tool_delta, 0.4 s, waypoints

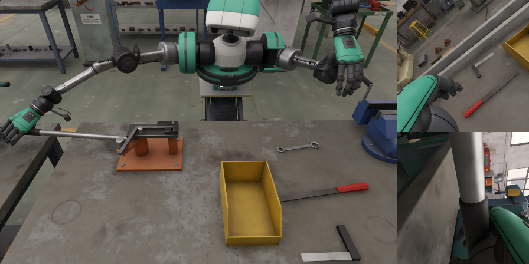R -723 657 750, -71 69 -15, -1 -22 -98, 22, tips 15 28 125, 21 65 125, 4 65 125, -12 65 122, -27 68 109. L 421 381 708, 0 100 -1, -2 1 100, 96, tips 15 12 123, 21 -106 124, 4 -106 125, -13 -107 122, -28 -104 102. Camera 707, 0 64 77, 100 0 0

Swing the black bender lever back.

R509512495506501500483t501510499i500499500m500500500r500500500l500499500 L500500500500500500500
